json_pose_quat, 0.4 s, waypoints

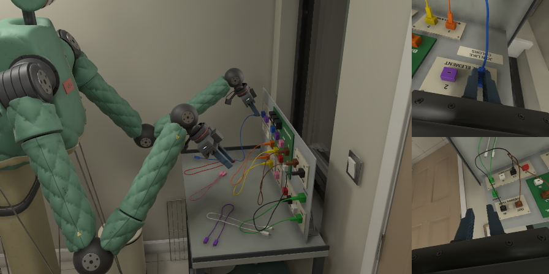R 680 -299 337, 66 -14 -74, 21 98 0, 24. L 905 291 255, 52 0 -85, 0 100 0, 10. Base. Camera 500 -1434 983, 8 90 -44, 99 -10 -2
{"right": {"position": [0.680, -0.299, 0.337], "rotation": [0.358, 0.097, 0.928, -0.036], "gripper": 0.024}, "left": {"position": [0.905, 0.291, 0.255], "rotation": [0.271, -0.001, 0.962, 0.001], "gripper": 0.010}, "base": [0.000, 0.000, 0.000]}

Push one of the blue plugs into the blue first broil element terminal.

{"right": {"position": [0.683, -0.300, 0.335], "rotation": [0.357, 0.097, 0.928, -0.036]}, "left": {"position": [0.924, 0.292, 0.255], "rotation": [0.295, -0.002, 0.955, -0.003], "gripper": 0.000}}
